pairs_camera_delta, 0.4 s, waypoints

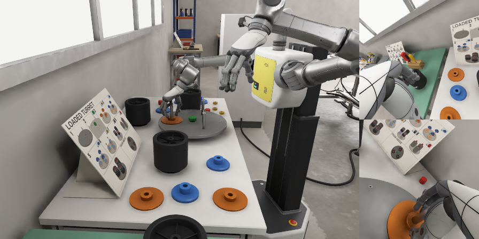R -42 -27 1355, 0 93 38, -95 13 -30, 35, tips 14 24 133, 26 75 135, 7 75 135, -11 47 60. L 169 -109 753, 0 93 38, 72 -27 64, 104, tips 9 10 133, 25 -112 135, 7 -113 135, -11 -113 131. Base. Camera 568, 0 -93 -38

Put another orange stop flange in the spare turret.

R: position x=+0 y=-87 z=-32 rotation rx=+0.0 ry=+0.1 rz=+0.0 grip=+23 thumb thumb_x=-2 thumb_y=-11 thumb_z=+0 index index_x=-1 index_y=+14 index_z=+1 middle middle_x=+0 middle_y=+14 middle_z=+0 ring ring_x=+0 ring_y=-2 ring_z=+6 | L: position x=+1 y=+0 z=-1 rotation rx=+0.0 ry=+0.5 rz=+0.2 | base forward=+0 left=+0 turn_left=+0.0
